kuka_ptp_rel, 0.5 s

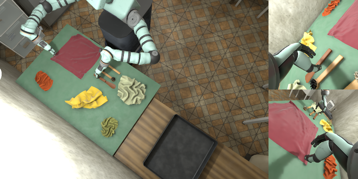R joints 99 57 -41 73 139 -105 -12, 667 -163 80, 0 0 -100, 11 99 0, 40, tips 13 13 104, 18 65 105, 4 66 105. L joints 93 84 -47 120 100 -93 83, 596 228 72, 0 0 -100, -99 11 0, 36, tips 12 -15 105, 17 -64 105, 3 -63 105. Torso joints 40. Base. Camera 797 667 1245, -20 -15 -97, -57 82 -1

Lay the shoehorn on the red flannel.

R: PTP_REL {A1 2.03, A2 -3.13, A3 -0.63, A4 -7.23, A5 -1.62, A6 -0.74, A7 -1.96}
R: GRIP(40.1)
L: PTP_REL {A1 -2.33, A2 -1.31, A3 -2.44, A4 -2.25, A5 -5.59, A6 -0.45, A7 6.39}
